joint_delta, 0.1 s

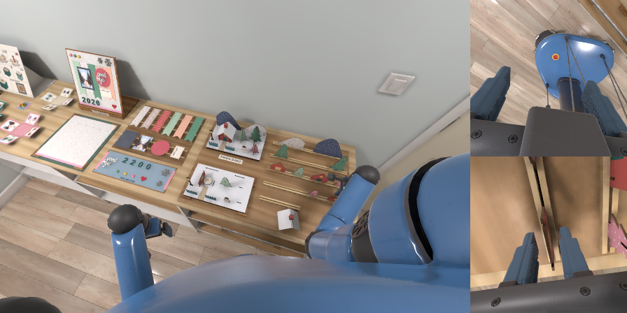R joints 55 6 89 0 -95 65, 307 -536 58, 1 1 -100, 87 -50 0, 30. L joints 5 -20 132 0 -112 -4, 299 232 156, 0 -1 -100, 0 -100 1, 94. Torso joints 786. Base. Camera 98 -15 898, 53 -12 -84, -22 -98 0

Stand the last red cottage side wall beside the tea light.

R500500495500506500500 B500500500
